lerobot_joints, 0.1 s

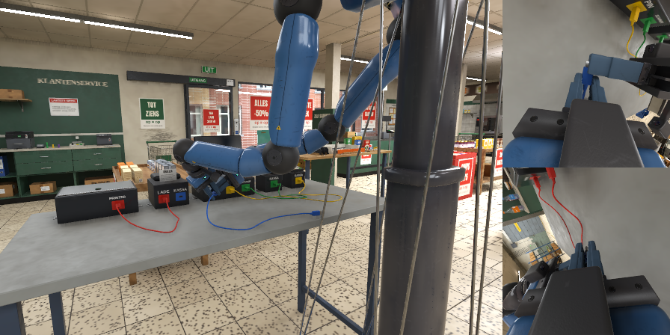R joints -39 31 47 55 -51 13, 486 291 81, 0 82 -57, 0 -57 -82, 9. L joints 35 1 97 40 -98 -23, 452 301 79, 34 -54 -77, 0 -82 57, 16. Torso joints 803. Base. Camera -466 649 320, 87 -48 -15, -48 -87 -1
{"right_j1.pos": -38.6, "right_j2.pos": 30.6, "right_j3.pos": 47.0, "right_j4.pos": 54.8, "right_j5.pos": -51.5, "right_j6.pos": 12.7, "right_grip.pos": 9, "left_j1.pos": 34.7, "left_j2.pos": 0.6, "left_j3.pos": 97.2, "left_j4.pos": 39.8, "left_j5.pos": -97.8, "left_j6.pos": -22.8, "left_grip.pos": 17, "t1.pos": 803.3, "forward.pos": 0.0, "left.pos": 0.0, "turn_left.pos": 0.0}

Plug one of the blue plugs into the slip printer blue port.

{"right_j1.pos": -38.5, "right_j2.pos": 31.0, "right_j3.pos": 46.5, "right_j4.pos": 55.1, "right_j5.pos": -51.9, "right_j6.pos": 12.2, "right_grip.pos": 30, "left_j1.pos": 34.7, "left_j2.pos": 0.6, "left_j3.pos": 97.2, "left_j4.pos": 39.8, "left_j5.pos": -97.8, "left_j6.pos": -22.8, "left_grip.pos": 0, "t1.pos": 803.3, "forward.pos": 0.0, "left.pos": 0.0, "turn_left.pos": 0.0}
